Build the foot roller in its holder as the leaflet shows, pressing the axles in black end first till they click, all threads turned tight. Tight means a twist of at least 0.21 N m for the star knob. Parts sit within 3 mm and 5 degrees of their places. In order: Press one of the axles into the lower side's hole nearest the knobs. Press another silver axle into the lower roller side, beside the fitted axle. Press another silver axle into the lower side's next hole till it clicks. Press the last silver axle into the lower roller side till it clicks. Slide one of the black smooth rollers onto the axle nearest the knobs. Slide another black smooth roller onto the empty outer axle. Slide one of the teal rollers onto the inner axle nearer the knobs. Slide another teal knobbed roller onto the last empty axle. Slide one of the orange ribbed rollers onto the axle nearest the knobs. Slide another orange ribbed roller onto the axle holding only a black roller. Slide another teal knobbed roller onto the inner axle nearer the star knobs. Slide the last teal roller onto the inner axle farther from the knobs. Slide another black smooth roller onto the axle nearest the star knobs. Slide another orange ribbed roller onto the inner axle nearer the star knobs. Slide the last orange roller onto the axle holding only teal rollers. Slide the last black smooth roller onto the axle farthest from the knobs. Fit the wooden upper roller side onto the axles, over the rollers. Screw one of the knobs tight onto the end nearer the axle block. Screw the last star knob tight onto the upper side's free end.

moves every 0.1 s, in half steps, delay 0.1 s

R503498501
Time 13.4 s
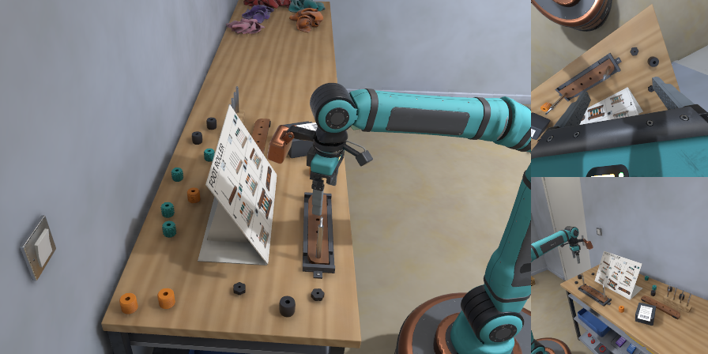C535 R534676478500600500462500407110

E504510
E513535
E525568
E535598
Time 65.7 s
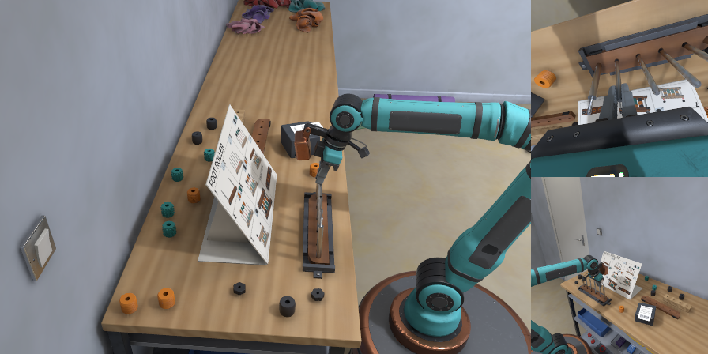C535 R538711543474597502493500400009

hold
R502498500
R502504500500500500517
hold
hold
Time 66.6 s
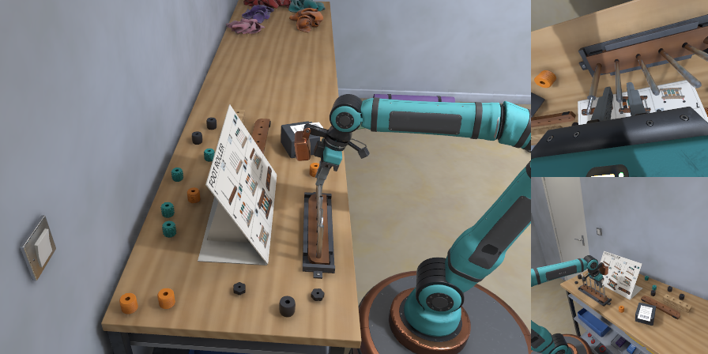C535 R538711543474597502493500400026

R495396484
R483386465500500496504
R467406434499500488500
R453436407497500480503
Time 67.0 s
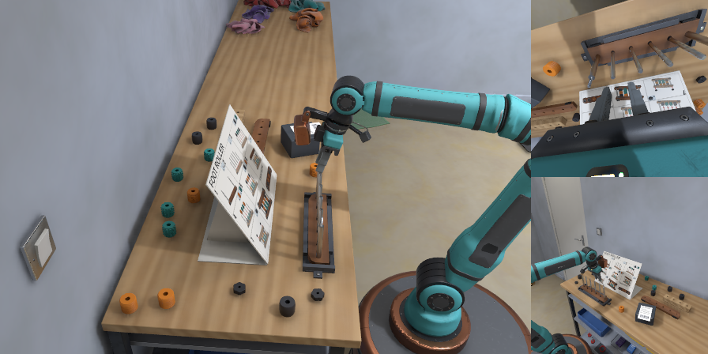C535 R537695539475597502493501400030

R443468388496500476500
R441488378498500474503
R442504372498500474500
R446516370496500476503
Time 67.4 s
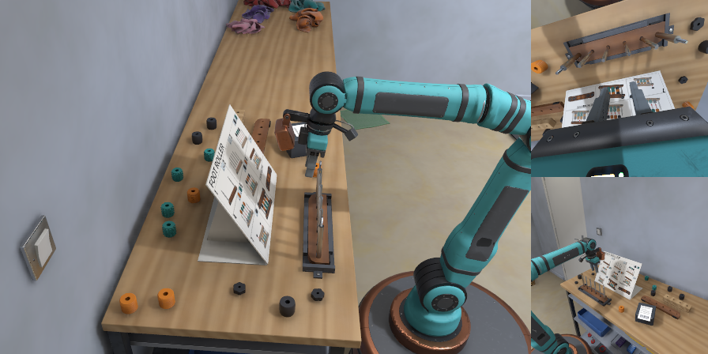C535 R527689521488599502493501400036

R452528369496500476500
R458538369496500476504
R466550370496500474500
R472558372496500472504
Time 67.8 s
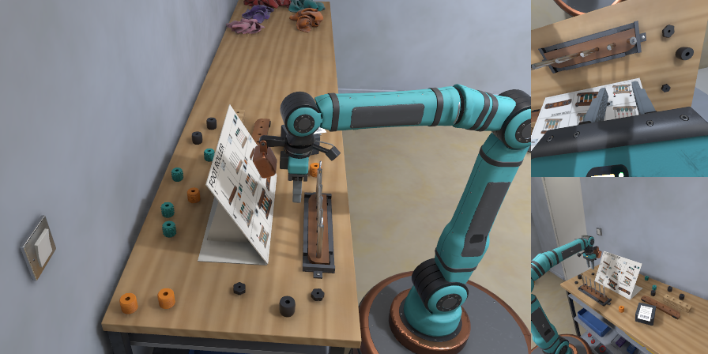C535 R519694500502600501493501400043

R481566375496500470500
R485570377496500470503
R489576380496500472500
R493580382496500474503
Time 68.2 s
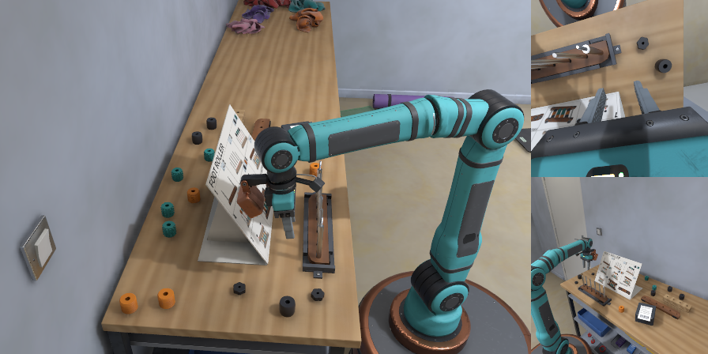C535 R515705479519598499493501400050

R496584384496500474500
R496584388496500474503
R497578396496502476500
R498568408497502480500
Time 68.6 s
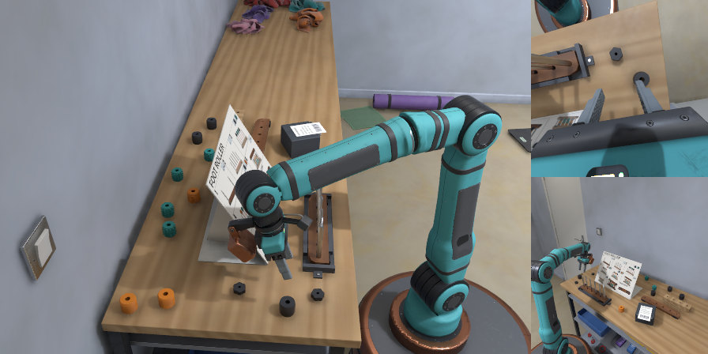C535 R513718460533594498493501400056

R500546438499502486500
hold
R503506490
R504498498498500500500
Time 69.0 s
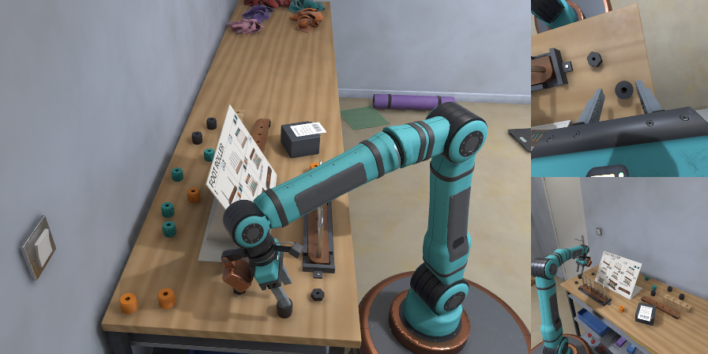C535 R513726450540591498492501400056

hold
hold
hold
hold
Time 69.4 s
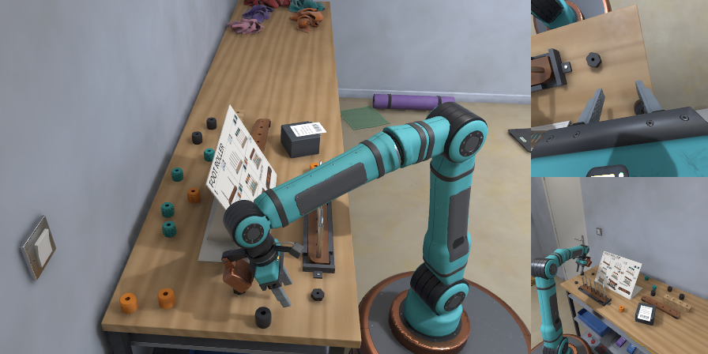C535 R513726449540591497492500400056

R481498489
R462498477
R445498468
R443498468
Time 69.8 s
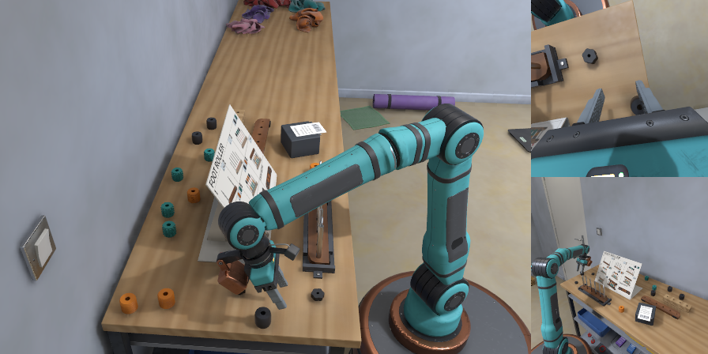C535 R509726447540591497492500400056

R460496477
hold
hold
hold
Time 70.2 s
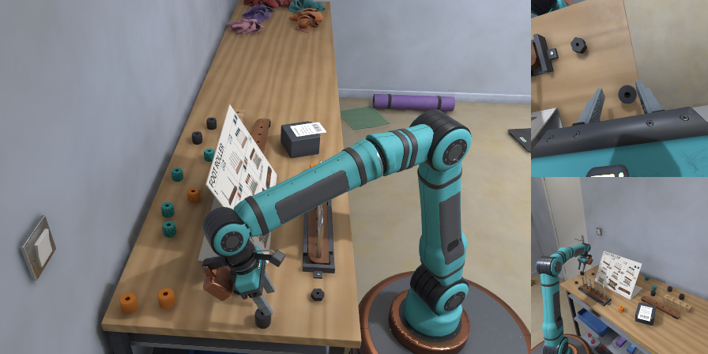C535 R502726443540591497493500400056

hold
hold
R502498502
hold
R502498504
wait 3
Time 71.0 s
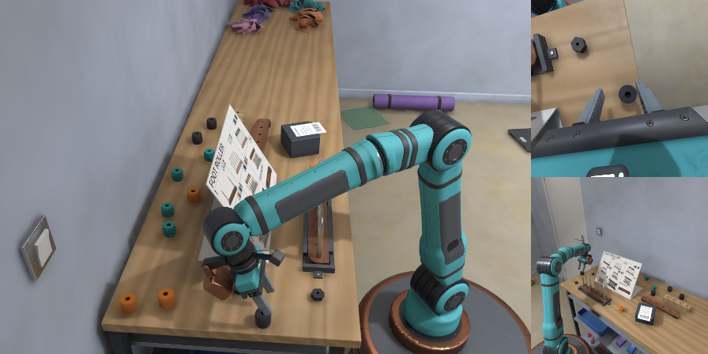C535 R502726444540591497492500400056

R487496493
R475496484
R475496484
R485498491
hold
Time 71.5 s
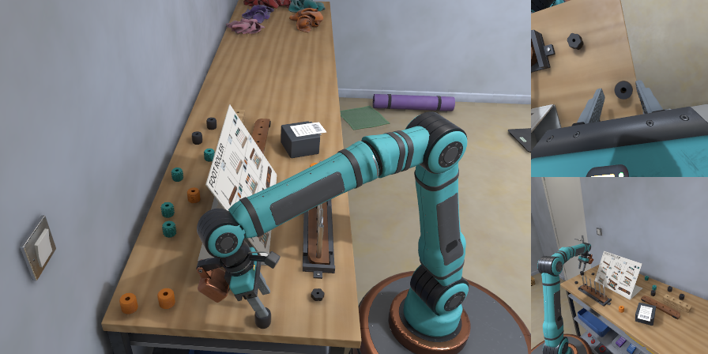C535 R499726442540591497492500400056

hold
hold
R502522500
R502544500
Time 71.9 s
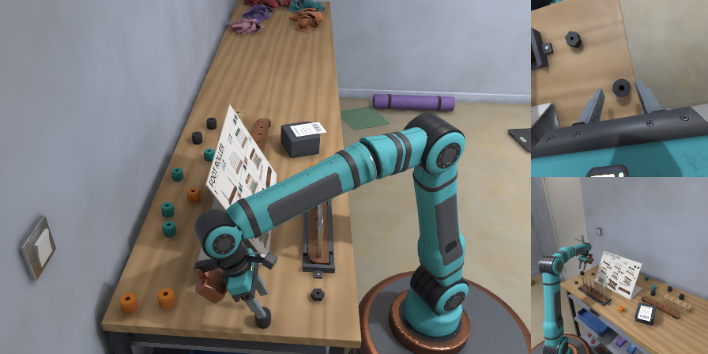C535 R498726441540591497492500400056

R502554500
R502546500
R502528502
hold
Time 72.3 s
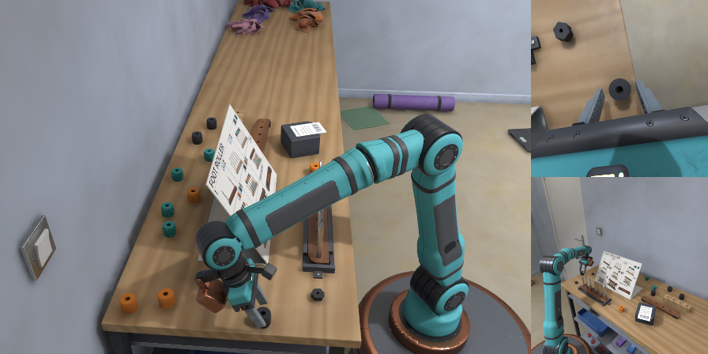C535 R498735441541591497493500400056

hold
hold
R504498500498500500460
R504498500498500500460
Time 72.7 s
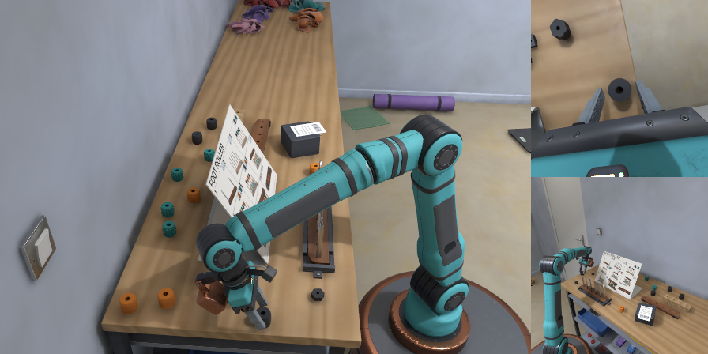C535 R498736441540591497492500400056

R502498500500500500460
R502496502500500500490
R502496502500500500490
R502496502500500500490
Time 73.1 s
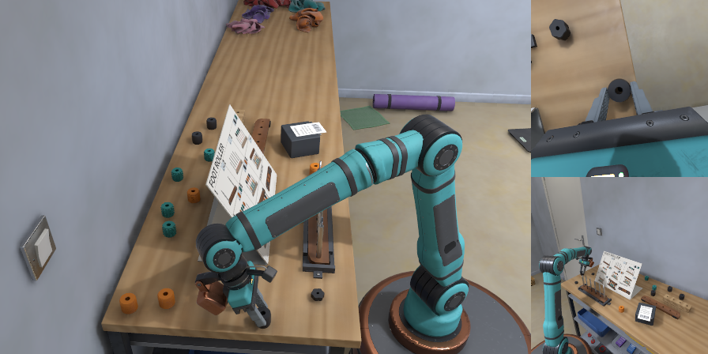C535 R498736441541591497492500400038

hold
R502498500
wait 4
R507466512
R512436527
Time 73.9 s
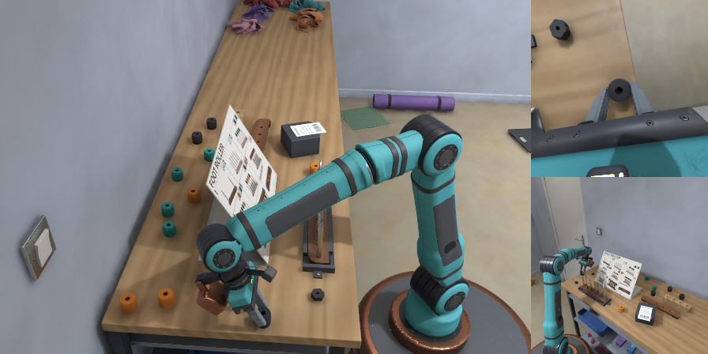C535 R498736441541591497492500400038

R524414558
R537412585
R542416603
R547418611
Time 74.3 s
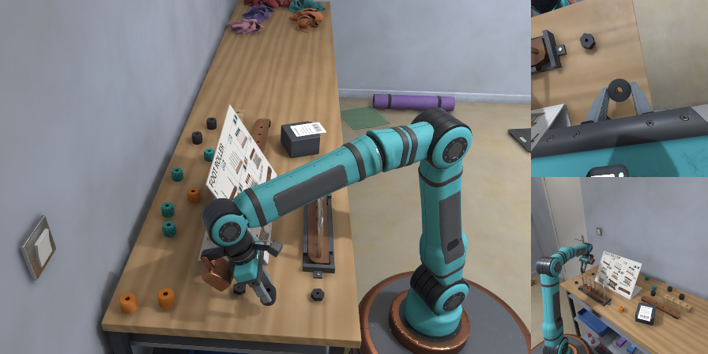C535 R502723451540591496492499400038

R547418613
R549420612
R549420614
R553422614
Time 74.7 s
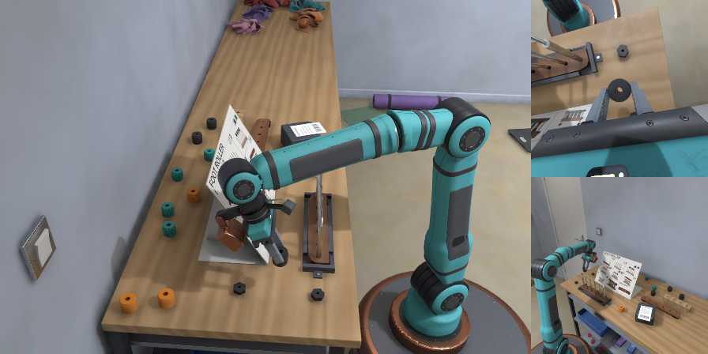C535 R510710470540591496492499400038

R559424614
R567430611
R581444604
R594460595
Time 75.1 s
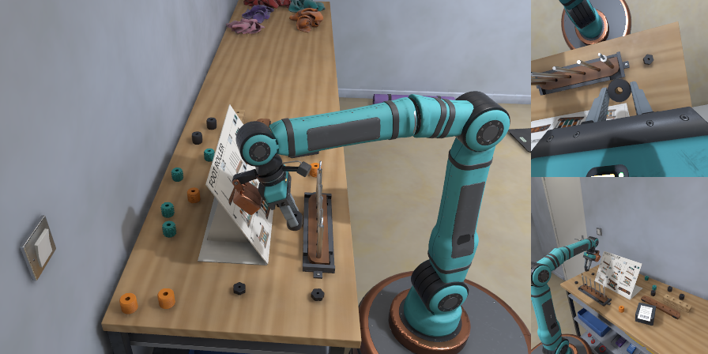C535 R519698489540591496492499400038

R596484577
R587504559
R559512535
hold
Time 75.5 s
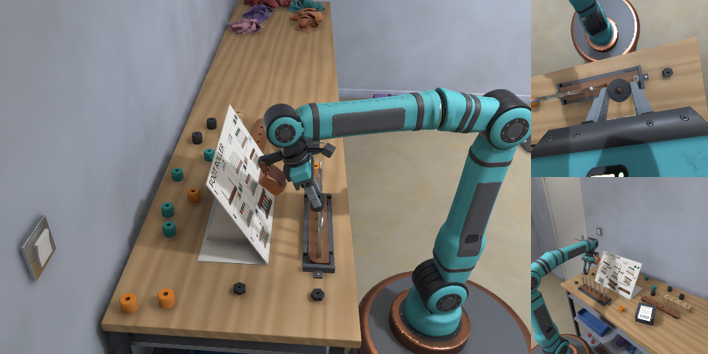C535 R534695501540591496492499400038

hold
hold
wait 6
R502504500
R502510502
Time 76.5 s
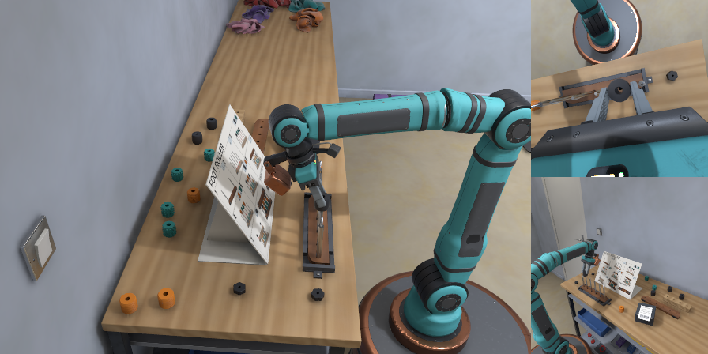C535 R536696502541591497492500400038

R502520502
R504530502
R504554500
R502580500
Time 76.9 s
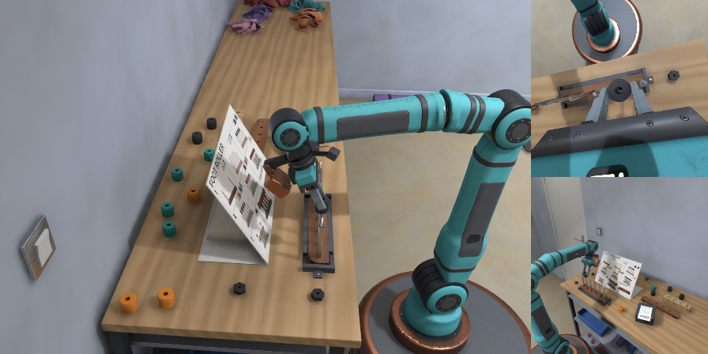C535 R536700502541591497492500400038

R502598500
R502606500
R502606500
R502602502
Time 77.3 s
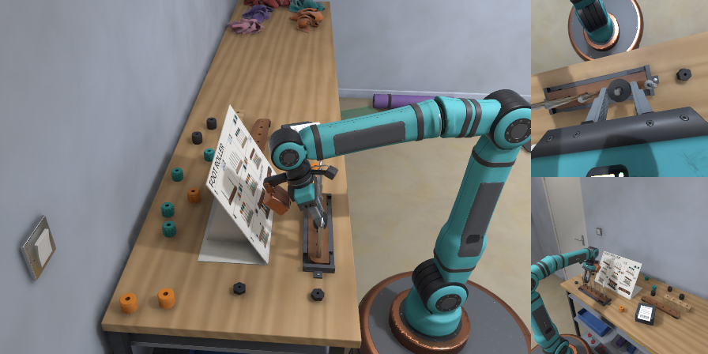C535 R536715502541591497492500400038

R502578502
R502548502
R502522500
R502506500
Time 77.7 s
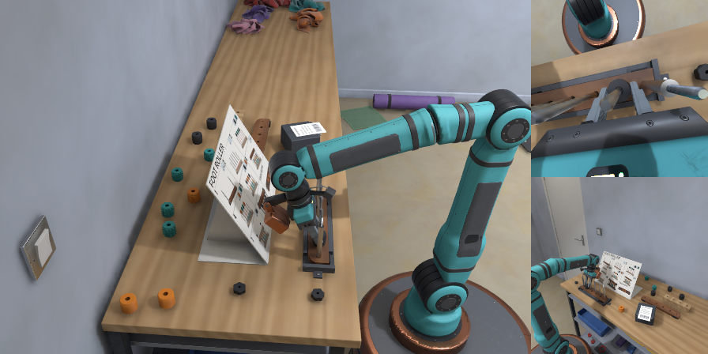C535 R536729502541591497492500400038

hold
hold
R502500500500500500510
R502500500500500500506
hold
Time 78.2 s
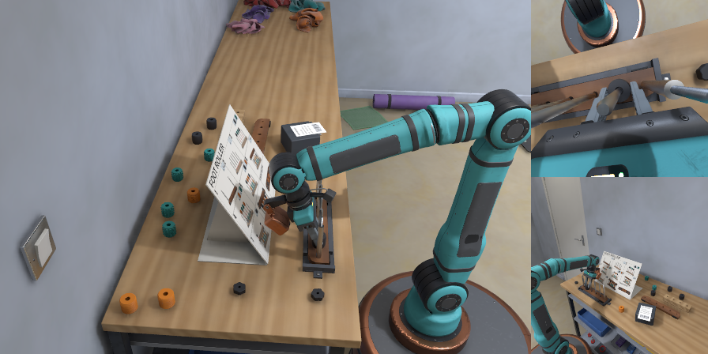C535 R536730502541591497493500400039

hold
R500480502
R496450504
R479424516500504504503
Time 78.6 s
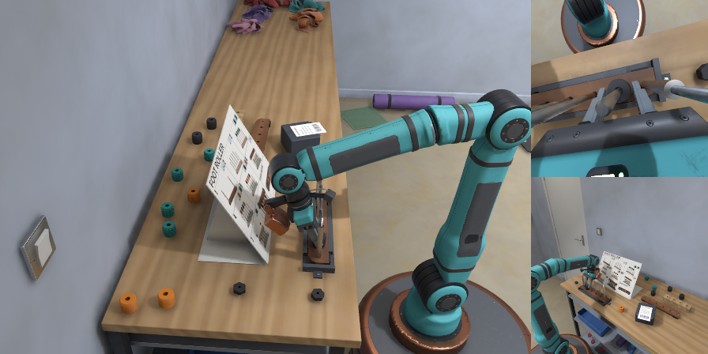C535 R536730502541591497493500400044

R450414532501510510500
R428420554501514514505
R421428574502518516500
R431436593502516514500
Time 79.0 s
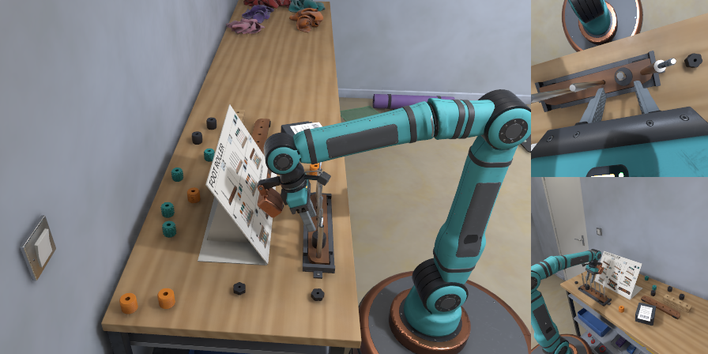C535 R529717507537593495488500401050

R445444609503512510500
R460454621503508506500
R471460628
R480464633500504502503
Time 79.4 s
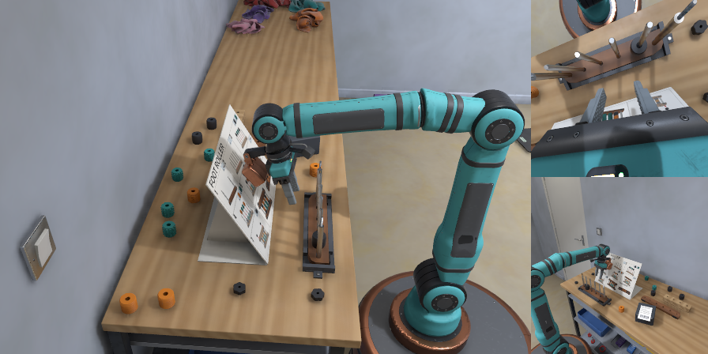C535 R519708524530595493480499402050

R483466632500504502500
R483468632502504502500
R485468633502504502500
R484468635502504500500
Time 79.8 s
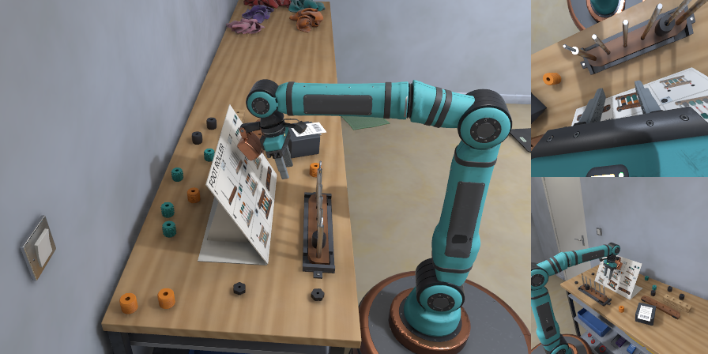C535 R515702545529595492478499403053

R482468634502504500500
R483468634502504501500
R484468634502504501500
R485468634502504501503
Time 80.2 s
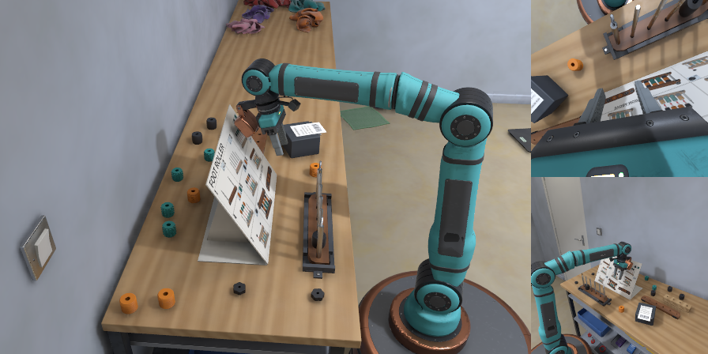C535 R511697568528596492475499403053

R484468633501504502500
R478476631500504500500
R468486630502504499500
R453510618501506498500
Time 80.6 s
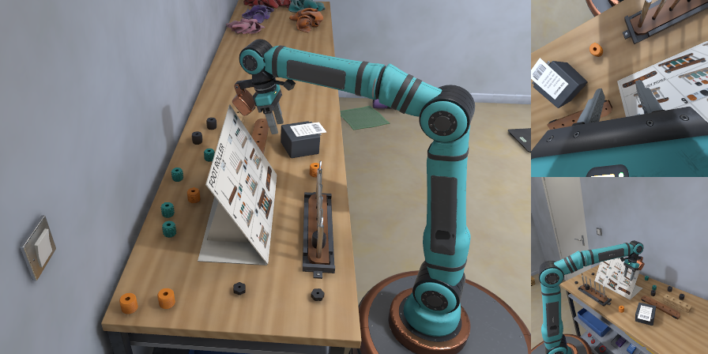C535 R508692590527596491472499404056

R436536600501508496500
R424560578498508492500
R417576561497508490500
R413584548497508491500
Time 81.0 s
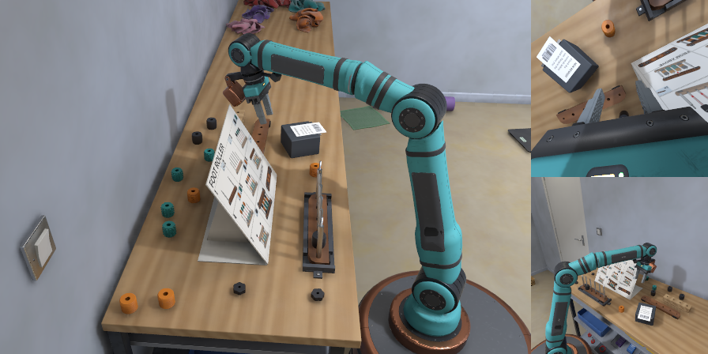C535 R498696608529595490468499405056

R413586541499508492500
R412588538499508492500
R412588540497508493500
R414586538497508493500
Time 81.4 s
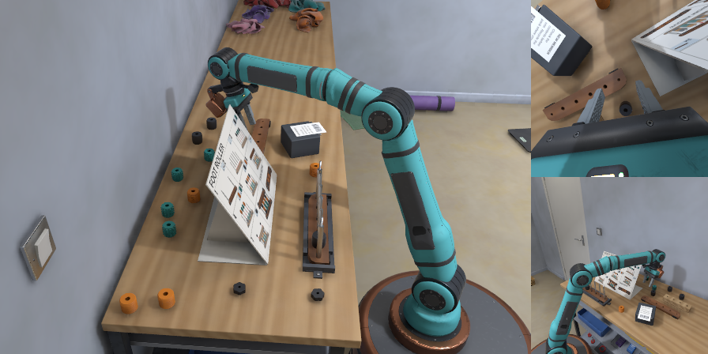C535 R484711616533593487464500407056

R422578536497506493500
R440560527498504494500
R465534515
R487512506500502500500
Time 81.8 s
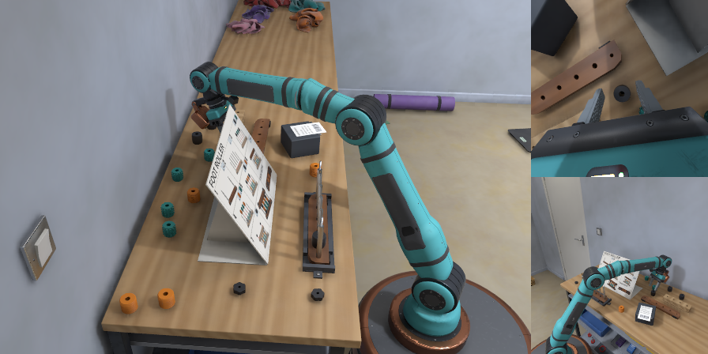C535 R470724623537591484460500408056

hold
hold
hold
hold
hold
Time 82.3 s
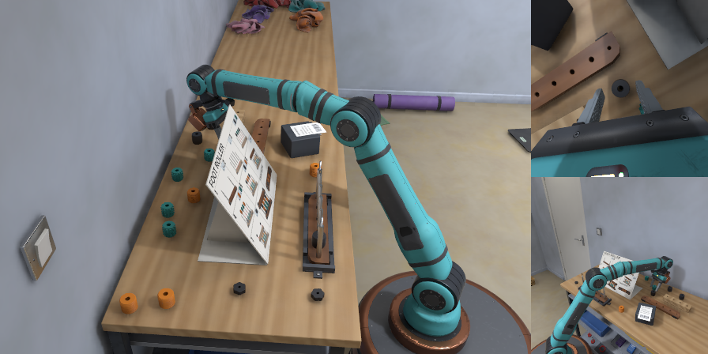C535 R468726624537591483459500409056

R501496497
R500496496
hold
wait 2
R502522499
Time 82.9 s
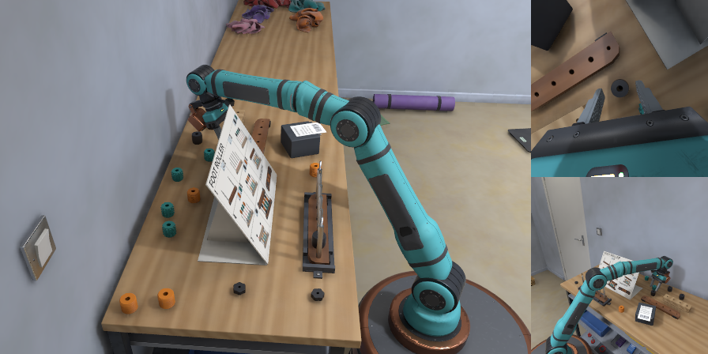C535 R468726623537591483459500409056

R503544501
R503554501
R502546499
R501528497
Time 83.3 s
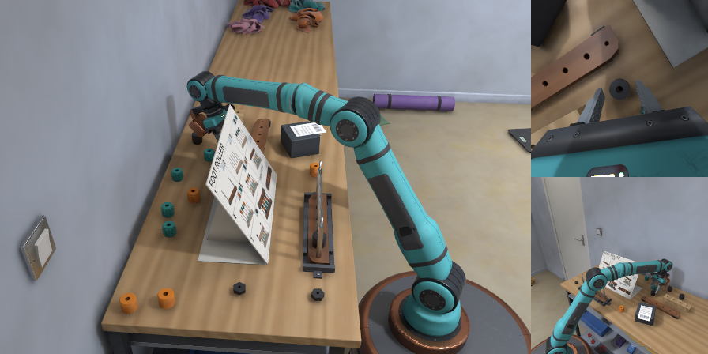C535 R468733624537591483459500409056

R501514497
hold
hold
hold
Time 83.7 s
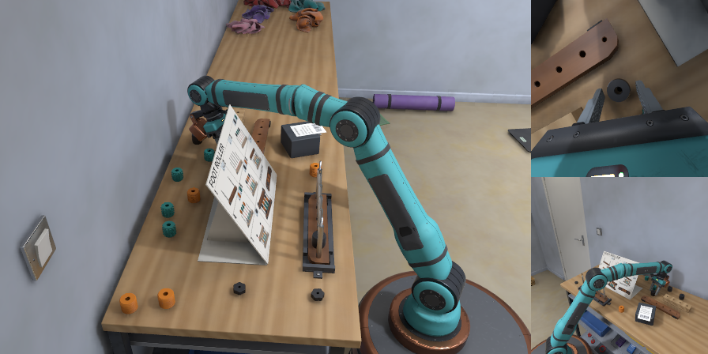C535 R468736623537591483459500409056

R502496499500500500460
R502496499500500500460
R502496499500500500460
R501498497500500500490
R501498497500500500490
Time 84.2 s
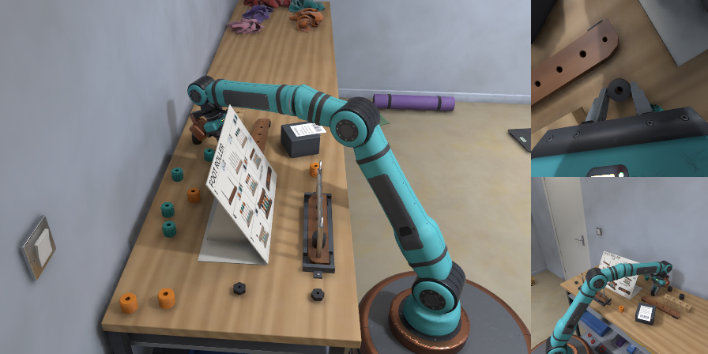C535 R468736624537591483459500409038

R501498497500500500490
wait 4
R511468495
R525440491500498500500
R554420483501496502500
R581420475500492500500
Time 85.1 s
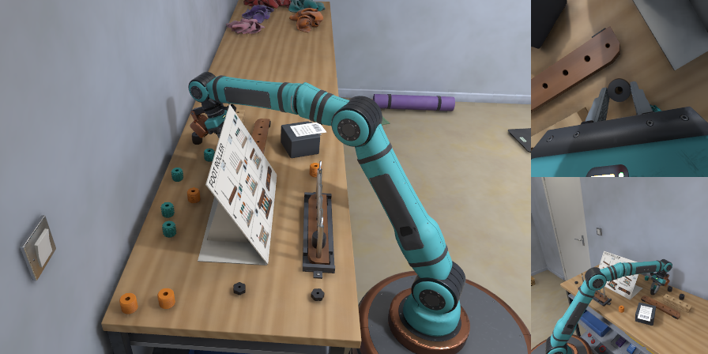C535 R470731623537591483460499408038

R603422471502492499500
R610424469502490499500
R612426468500490500500
R612426467500490500500
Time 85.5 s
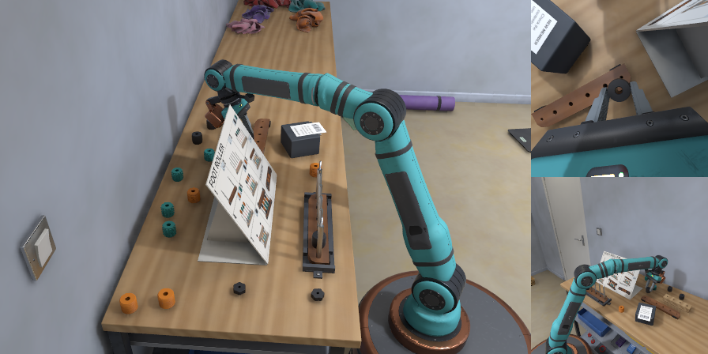C535 R487718618538591486465500407038

R611428465500490500500
R609428461500490500500
R607430455499490498500
R605432447499490498500
